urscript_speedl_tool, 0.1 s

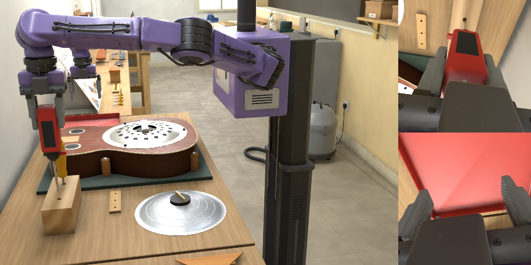R -459 412 1677, 0 100 0, -99 0 -17, 94. L -354 296 953, -1 100 0, -99 -1 -17, 46. Base. Camera 552, -1 32 95, 100 2 0

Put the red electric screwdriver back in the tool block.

speedl(in_tool([0.000, 0.000, 0.000, 0.00, 0.00, 0.00]), a=5) # right
rq_move(0) # right
speedl(in_tool([0.001, 0.002, 0.022, 0.00, 0.00, 0.00]), a=5) # left
rq_move(157) # left
set_base([0.000, 0.000, 0.00])
